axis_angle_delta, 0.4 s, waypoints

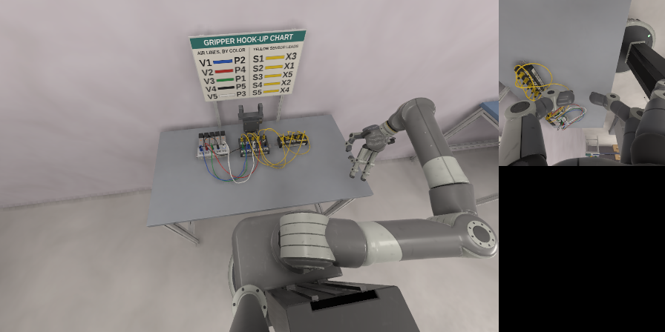R 412 -383 1075, 7 36 -93, -98 17 -1, 24, tips 0 -24 158, 30 125 157, 0 23 160, -30 122 159. Base. Camera 7 146 1767, 51 -8 -86, -15 -99 0

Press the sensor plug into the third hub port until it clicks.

done
